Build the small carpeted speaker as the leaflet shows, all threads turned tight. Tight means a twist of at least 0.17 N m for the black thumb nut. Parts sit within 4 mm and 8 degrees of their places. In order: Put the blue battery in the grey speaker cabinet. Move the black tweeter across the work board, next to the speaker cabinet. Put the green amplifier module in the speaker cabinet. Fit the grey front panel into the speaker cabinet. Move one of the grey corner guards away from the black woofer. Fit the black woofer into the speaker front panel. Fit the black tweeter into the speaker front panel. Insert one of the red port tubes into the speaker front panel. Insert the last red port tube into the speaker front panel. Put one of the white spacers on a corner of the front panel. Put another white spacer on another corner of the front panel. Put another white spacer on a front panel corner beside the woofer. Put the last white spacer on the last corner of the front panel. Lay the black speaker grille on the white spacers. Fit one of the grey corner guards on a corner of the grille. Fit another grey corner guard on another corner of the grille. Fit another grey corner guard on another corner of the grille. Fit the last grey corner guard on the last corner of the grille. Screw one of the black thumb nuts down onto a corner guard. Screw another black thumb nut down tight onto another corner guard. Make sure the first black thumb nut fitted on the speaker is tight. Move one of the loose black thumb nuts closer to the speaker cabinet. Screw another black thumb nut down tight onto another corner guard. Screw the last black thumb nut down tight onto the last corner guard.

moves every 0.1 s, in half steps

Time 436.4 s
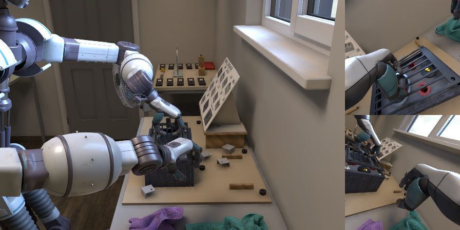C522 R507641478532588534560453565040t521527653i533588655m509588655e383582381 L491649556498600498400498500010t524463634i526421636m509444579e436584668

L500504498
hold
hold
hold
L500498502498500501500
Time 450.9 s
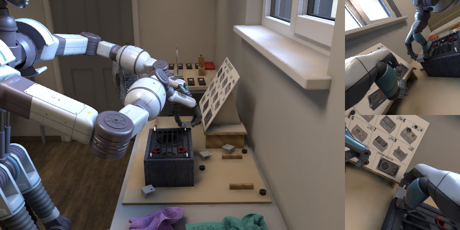C522 R510647589506599515600495497037t522528653i534585655m509585654e450607470 L508642634531588464441547566014t524466633i526417635m509445592e378576710

R503508497
R503508497
hold
R503508497
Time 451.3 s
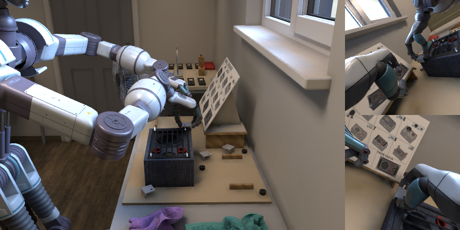C522 R510648589505599515600495497037t523528653i534585655m508585654e449607470 L508642633531588464441547566014t524466633i526417635m509445592e379577710

hold
Rt500519495i498489497m500493498
hold
hold
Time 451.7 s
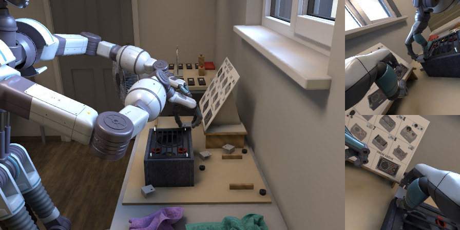C522 R510648589505599515600495496037t522528653i533585655m509585654e449607470 L508642634531588464441547566014t524466633i526417635m509445592e379576710

R500504500498500500500
R500506502496500501500
R499508504493500504500
R501510504488500507500
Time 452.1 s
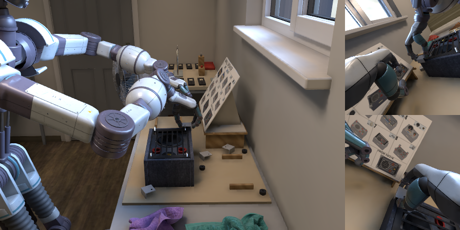C522 R510648589503599511600497497037t521528653i533585655m509586654e450607472 L508642633531588465441547566014t524466633i526417635m509445592e379576710

R501512502488500507500e511482523
R500510502488500507500
hold
Rt500510498i499488497m500490497
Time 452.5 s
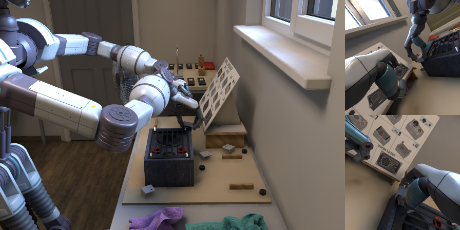C522 R511650589500600504600500496027t522538651i533585654m509586654e452604476 L509643634531588464441547566014t524466633i526417635m509445592e379576710

Rt500507499
Ri499487497
R491500502t500505499i499490498m500492498
Rt500502499i500497499m500497499
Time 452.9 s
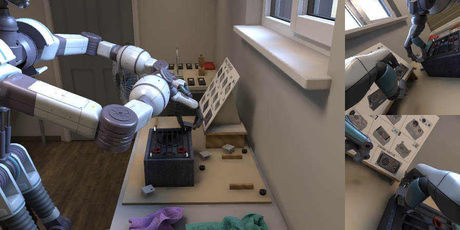C522 R511650589500600504600500496028t522537651i534585655m510586654e452604476 L509642634531588464441547566014t524466633i526417635m509445592e379576710

R491500502t500500499i500501500m499500500
Rt500499500m500501500
Rt500499500i499500500
Rt500499501m500500499
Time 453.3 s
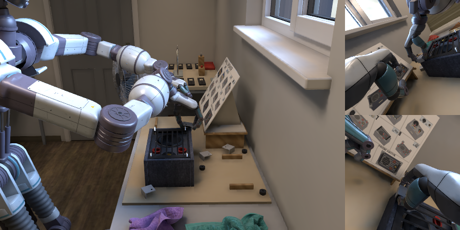C522 R511650589500600504600500497033t521536651i534588655m510589655e452604476 L508642634531588464441547566014t524466633i526417635m509445592e378576710

Rt500497500i500501499m500502499
Rt500491501i500505500m500505500
Rt500487501i500506499m500505500
Rt500486502i500504500m500503500
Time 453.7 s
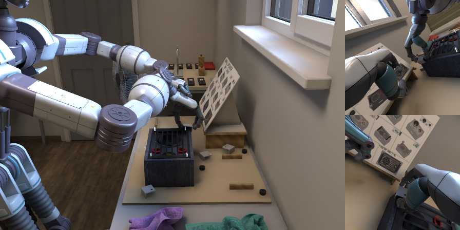C522 R510650589500600504600501497047t521527652i533594654m509594654e452604476 L508642634531588464441547566014t524466633i526417635m509445592e378576710

Rt500488502i500501500m499500500
Rt500491501m500499500
R500500500
R500486500i500499500
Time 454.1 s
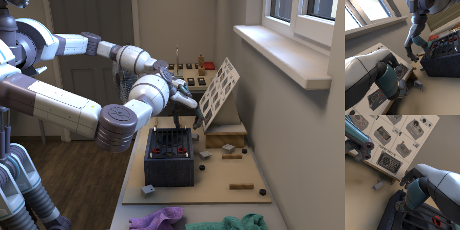C522 R510650589499600504600501497056t521517653i533594654m509593654e452604476 L508642633531588464441547566014t524466633i526417635m509445592e379576710

R500468498t501500500
R500454498t500504500
R500456498t500506500
R500472498
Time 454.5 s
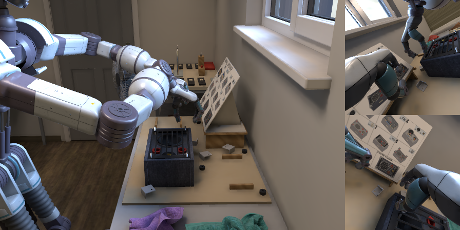C522 R510641589500600505600500497052t521520653i533593654m509593654e453601476 L508642633531588464441547566014t524466633i526417635m509445592e378576710

R502488500t500503500
R502498500
hold
hold
hold
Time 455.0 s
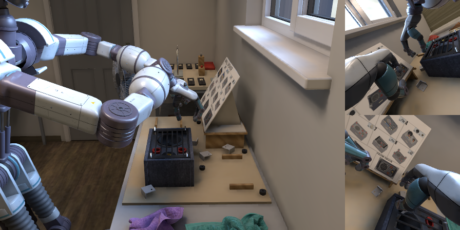C522 R511640589500600504600501497051t521522653i533593654m509593654e453600476 L508642633531588464441547566014t524466633i526417635m509445592e379576710

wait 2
Lt500503505i500495507m499500505
Lt500516516i501481517m498494527
Lt501532520i504464519m498467552
Lt501540513i507462510m501437553
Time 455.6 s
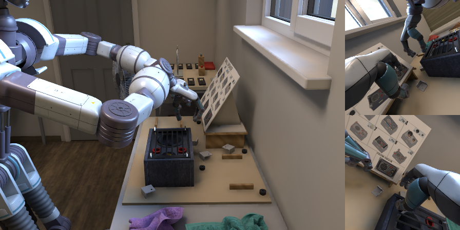C522 R511640589500600504600501497051t521522653i533593654m509593654e453600476 L508642634531588464441547566045t525482649i527395653m507439623e379576710

Lt498531503i505479502m502434532
Lt496516498i505490498m501459508
Lm501481500
hold
